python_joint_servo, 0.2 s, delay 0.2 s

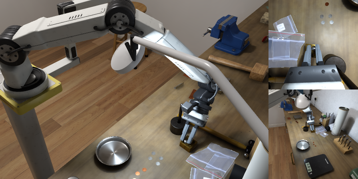R joints -39 68 65 -34 75 -40, 569 241 35, 7 -64 -77, -99 -10 0, 12. Camera 790 -283 669, -50 60 -63, 76 64 1
arm.servo_j([-0.681, 1.186, 1.134, -0.592, 1.303, -0.691])
arm.gripper.move(0.012)

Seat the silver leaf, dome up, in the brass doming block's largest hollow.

arm.gripper.move(0.026)
